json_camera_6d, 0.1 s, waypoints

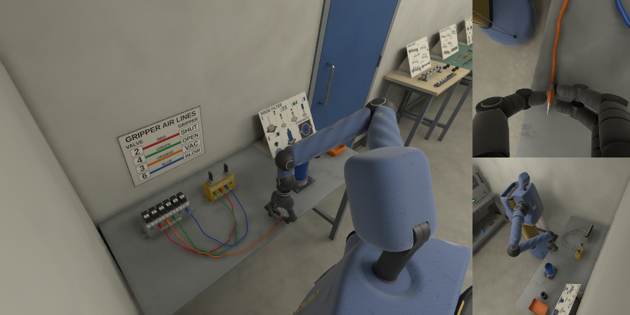R 213 295 1325, 2 77 64, -79 -38 49, 13, tips 0 -18 156, 15 18 158, -15 17 159. Base. Camera 1098, -1 -77 -64
{"arm": {"position": [0.213, 0.295, 1.325], "rotation": [-0.618, 0.510, -0.598, -0.786, -0.383, 0.485], "gripper": 0.013, "thumb": [0.000, -0.018, 0.156], "index": [0.015, 0.018, 0.158], "middle": [-0.015, 0.017, 0.159]}, "base": [0.000, 0.000, 0.000]}

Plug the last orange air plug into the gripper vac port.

{"arm": {"position": [0.214, 0.310, 1.335], "rotation": [-0.613, 0.511, -0.602, -0.790, -0.385, 0.478], "gripper": 0.018, "thumb": [0.000, -0.020, 0.158], "index": [0.015, 0.020, 0.160], "middle": [-0.015, 0.019, 0.160]}, "base": [0.000, 0.000, 0.001]}
